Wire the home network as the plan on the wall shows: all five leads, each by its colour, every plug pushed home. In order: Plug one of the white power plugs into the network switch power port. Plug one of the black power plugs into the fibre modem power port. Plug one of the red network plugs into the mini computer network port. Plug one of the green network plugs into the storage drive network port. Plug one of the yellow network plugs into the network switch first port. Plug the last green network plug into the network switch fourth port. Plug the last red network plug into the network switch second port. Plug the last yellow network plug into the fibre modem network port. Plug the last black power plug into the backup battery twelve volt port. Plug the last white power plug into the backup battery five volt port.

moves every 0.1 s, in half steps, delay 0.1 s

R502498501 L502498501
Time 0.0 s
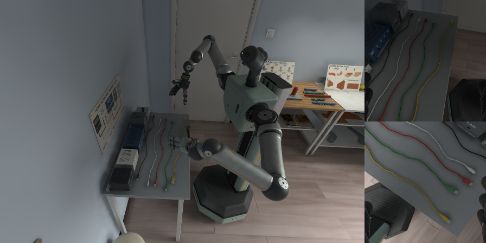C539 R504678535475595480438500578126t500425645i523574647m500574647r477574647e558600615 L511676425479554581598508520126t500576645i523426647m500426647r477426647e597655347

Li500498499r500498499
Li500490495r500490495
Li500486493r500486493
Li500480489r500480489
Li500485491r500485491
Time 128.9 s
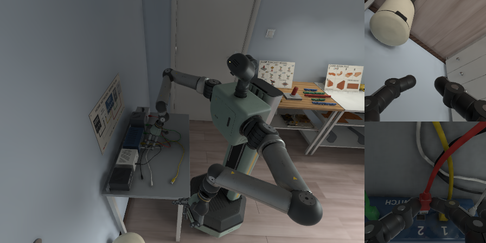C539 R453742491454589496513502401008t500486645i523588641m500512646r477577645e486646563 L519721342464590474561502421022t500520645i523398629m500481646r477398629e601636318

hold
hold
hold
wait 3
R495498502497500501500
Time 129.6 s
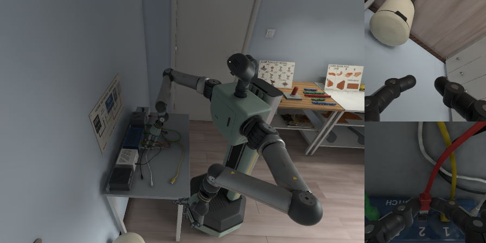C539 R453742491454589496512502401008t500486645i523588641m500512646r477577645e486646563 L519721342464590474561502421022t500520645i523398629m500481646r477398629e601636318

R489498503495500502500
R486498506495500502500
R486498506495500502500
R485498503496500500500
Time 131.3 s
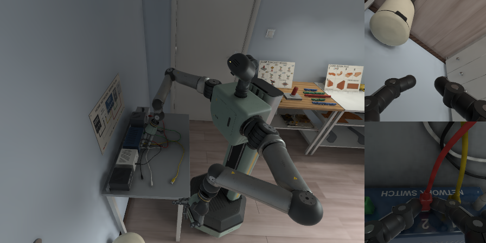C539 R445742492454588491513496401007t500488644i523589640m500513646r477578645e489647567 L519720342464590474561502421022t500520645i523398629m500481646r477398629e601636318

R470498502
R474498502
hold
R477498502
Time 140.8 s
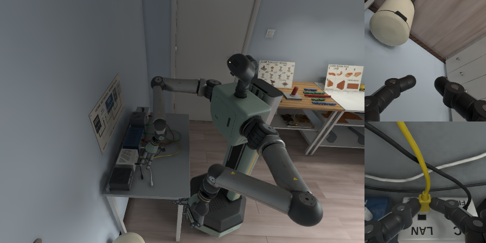C539 R451742451454589497509502400008t500486644i523587641m500512646r477577646e471639515 L519721341464590475561502421022t500520645i523398629m500481646r477398629e601636318

R486498506494502499500
R486498506494502499500
R485498503496500500500
R485500503
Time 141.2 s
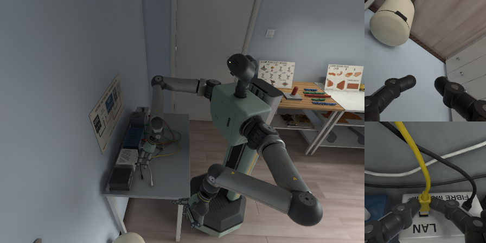C539 R448742452455589494508498400008t500486644i523587641m500512646r477577646e471640519 L519721342464590475561502421022t500520645i523398629m500481646r477398629e601636318

R487500503
hold
R496498503t500519491m500470483
R497498501t500523489m500466479
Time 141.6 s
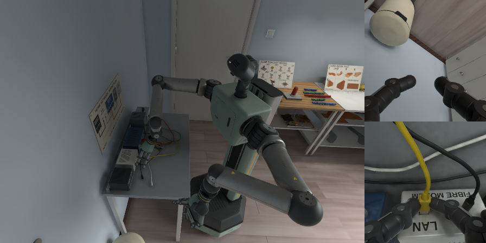C539 R446742452455589494508497400008t500486644i523587641m500512646r477577646e471640520 L519721342464590475561502421022t500520645i523398629m500481646r477398629e601636318

Rt500526486m500462474
R496498503t500530482m500456467
R490498502t500533479m500454462
R483498502
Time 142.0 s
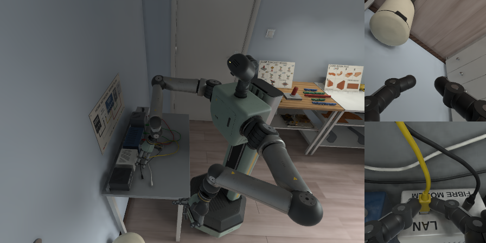C539 R446742452455589494508497400007t500486644i523587641m500512646r477577646e471640520 L519721342464590475561502421022t500520645i523398629m500481646r477398629e601636318

R479500502t500532480
R476498503499498502500
R471498503
R471500503499498502500
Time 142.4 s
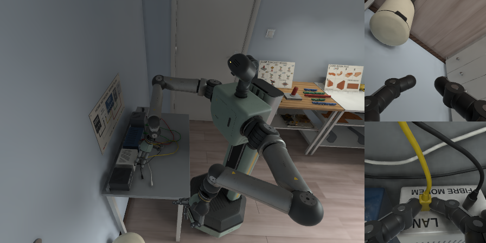C539 R443742452455589493510497400007t500487644i523587641m500512645r477578645e471640521 L520720341464590474561502421022t500520645i523398629m500481646r477398629e601636318

R472498501t500532480m500454464
hold
hold
R481498502
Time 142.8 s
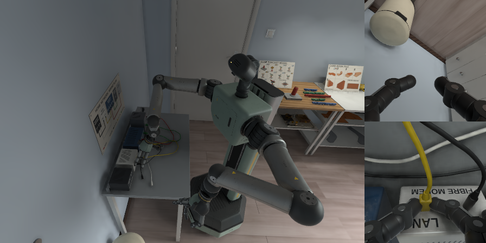C539 R443742452456589492511497401007t500487643i523587641m500512645r477578645e472641522 L520720342464590474561502421022t500520645i523398629m500481646r477398629e601636318

R488498501t500525486m500462475
R496498500t500509496m500485494
R498498499t500499500i500501500m500499500r500501500e497494487
Rm500501500r500501500
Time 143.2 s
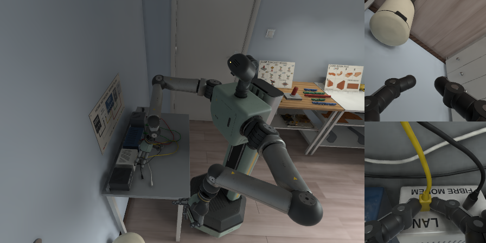C539 R443742452455589493511497401009t500486644i523587641m500512646r477578645e471641522 L519721341464590475561502421022t500520645i523398629m500481646r477398629e601636318

R500496500r500501500
R511484501500500500500t500500499
R527468500499496497500t500498500i500499501m500502500r500501499
R545456496502488496500t500497500i500500501m500503500r500499500
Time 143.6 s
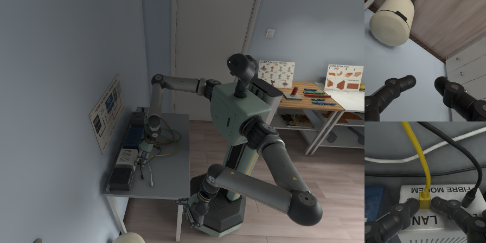C539 R444740452455589492511497401012t500485644i523588641m500514646r477579645e471639522 L519721341465590475561502421022t500520645i523398629m500481646r477398629e601636318

R556452491505480496500i500506496m500504500r500510494
R560460484505472494500t500497501i500510493m500503500r500516490
R557472477506468492500t500497501i500508494m500502500r500518488
R557480473508464493500t500494501m500505501r500514490
